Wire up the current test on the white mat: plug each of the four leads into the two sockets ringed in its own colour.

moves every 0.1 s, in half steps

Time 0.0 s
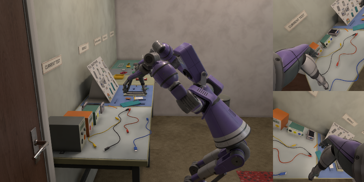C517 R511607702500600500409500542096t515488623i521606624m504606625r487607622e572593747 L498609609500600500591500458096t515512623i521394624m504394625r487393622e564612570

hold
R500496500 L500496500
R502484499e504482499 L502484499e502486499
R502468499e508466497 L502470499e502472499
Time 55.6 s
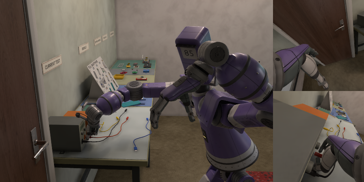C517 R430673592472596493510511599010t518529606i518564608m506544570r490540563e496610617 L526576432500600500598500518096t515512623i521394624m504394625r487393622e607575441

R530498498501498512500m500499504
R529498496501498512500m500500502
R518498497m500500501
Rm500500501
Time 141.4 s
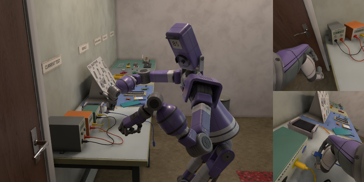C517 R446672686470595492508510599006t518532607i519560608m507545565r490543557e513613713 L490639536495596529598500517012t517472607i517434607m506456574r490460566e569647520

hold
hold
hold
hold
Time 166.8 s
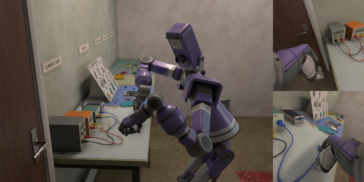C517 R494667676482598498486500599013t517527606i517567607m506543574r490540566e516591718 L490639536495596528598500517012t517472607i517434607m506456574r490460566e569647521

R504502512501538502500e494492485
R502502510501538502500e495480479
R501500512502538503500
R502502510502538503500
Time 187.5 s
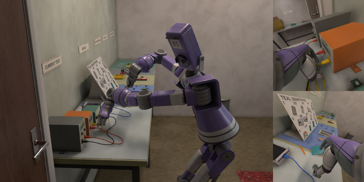C517 R479639718466594503509501600040t515509615i515585616m506544574r490540566e543583744 L438672634466594500508503600007t518469606i518437608m506457574r490460566e511621609

L500500500t500497500i500503500
Lt500495500i500505500
hold
Li501505500
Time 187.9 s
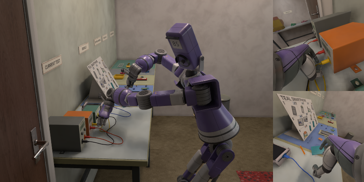C517 R479639718466594503509501600040t515509615i515585616m506544574r490540566e543583744 L438672634466594500508503600001t518465606i518441608m506457574r490460566e511621609

Li501505500
Lt500499500i501505500
Lt500498500i500505500
Lt500497500i500505499
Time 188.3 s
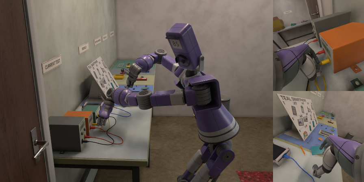C517 R479639718466594503509501600040t515509615i515585616m506544574r490540566e543583744 L438672634466594500508503600000t518463606i519446608m506457574r490460566e511621609

Lt500497500i501505499
L498500501t500501500i501505498
Lt500496497i501505497r500500499
Lt502486491i503513490m500500497r500500497
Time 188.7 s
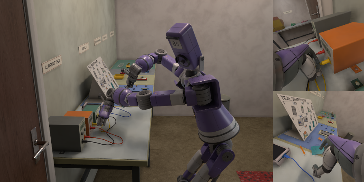C517 R479639718466594503509501600040t515509615i515585616m506544574r490540566e543583744 L438672634466594500508503600000t518463607i519448608m506457574r490460566e511621609

L497500502t503477485i505520484
L490500502t503475483i505521482m500500497r500500497
L485498503m500500497r500500497
L479498505i506522482m500500497r500500497
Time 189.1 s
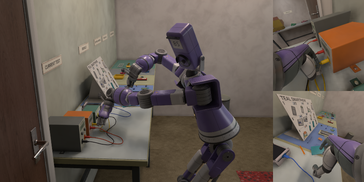C517 R479639718465594503509501600040t515509615i515585616m506544574r490540566e543583744 L437672635466594500508503600000t517461607i519448608m506457570r490460562e512621612

L473498504i506523481m500500497r500500497
Lm500500497r500500497
L482498503m500500497
Lm500500497r500499498
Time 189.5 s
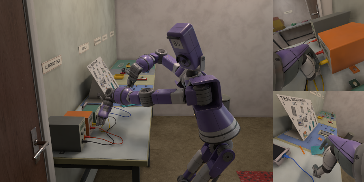C517 R480639717465594503509500600040t515509615i515585616m506544574r490540566e543583744 L436672635466594499507503600000t514460606i519447609m506456566r490460558e513620617

hold
Lm500500498r500499499
L492500503t506484490i504516487m500500501r500500501
L503500500t504499496i501501495m500500504r500501505
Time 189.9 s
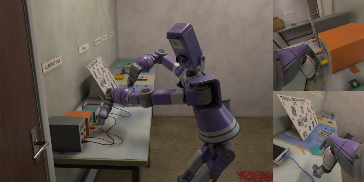C517 R479639718465594503509501600040t515509615i515585616m506544574r490540566e543583744 L436672635465594500508503600000t514460606i519447609m506457565r490459558e513621615

L507500500t503510500i499489499m500502507r500501506
L510498500t503512501i498487500m500500508r500501506
L513486501t502512502i498488501r500500504
L513476498t500504500i499496500
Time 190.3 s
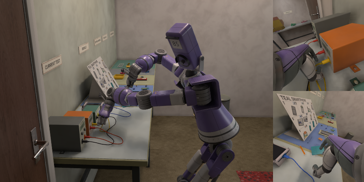C517 R479639718466594503509501600040t515509615i515585616m506544574r490540566e543583744 L438671635465594500509503600011t518472607i517435608m506457573r490460565e511621609

L509470496m500499501
L509472499i500501500
L506482501
R500500500 L503492500
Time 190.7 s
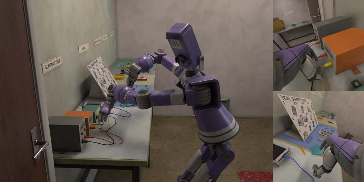C517 R479639718466594503509501600040t515509615i515585616m506544574r490540566e543583744 L440666635465594500508503600012t517472606i517434608m506456574r490460566e509619606

hold
hold
L508494490500506500500t500503500i500497500e492490471
L518484480500512500500t499509500i499491500e485482437
